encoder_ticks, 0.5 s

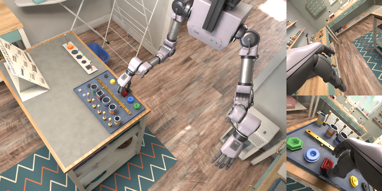R joints 0 1 102 -6 -66 11, 484 -292 60, 0 0 -100, 98 -18 0, 46, tips 15 16 124, 23 77 125, 5 77 125, -11 40 67, -27 38 59. L joints 32 28 98 28 -92 4, 592 425 292, 0 0 -100, -100 0 0, 96, tips 15 12 123, 26 -105 124, 5 -106 125, -16 -106 122, -40 -102 103. Torso joints 784. Base. Camera 1174 277 1292, -49 -29 -82, -61 78 9
2051,2055,3208,1977,1298,2175,46,15,16,124,23,77,125,5,77,125,-11,40,67,-27,38,59,2410,2363,3159,2361,1006,2088,96,15,12,123,26,-105,124,5,-106,125,-16,-106,122,-40,-102,103,784,0,0,2048

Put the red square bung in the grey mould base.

2053,2055,3204,1977,1299,2175,46,15,16,125,23,77,125,5,77,125,-11,40,66,-27,38,59,2410,2363,3159,2361,1006,2088,96,15,12,123,26,-105,124,5,-106,125,-16,-106,122,-40,-102,103,784,0,0,2048
